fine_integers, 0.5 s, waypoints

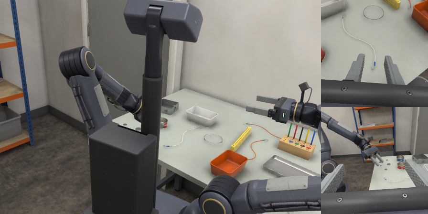R 362 -197 335, 7 100 -7, 100 -7 -3, 110. L 402 189 125, 53 -57 -63, -75 -66 -4, 36. Base. Camera -683 -357 768, 81 41 -42, 47 -88 5
36160,-19680,33505,-13275,-12005,-12030,11000,40205,18899,12509,23385,-10736,11433,3594,0,0,0

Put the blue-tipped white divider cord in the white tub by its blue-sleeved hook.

36226,-19672,33487,-13264,-12016,-12028,11000,42450,15348,3993,23762,-11271,9885,3594,11,4,0
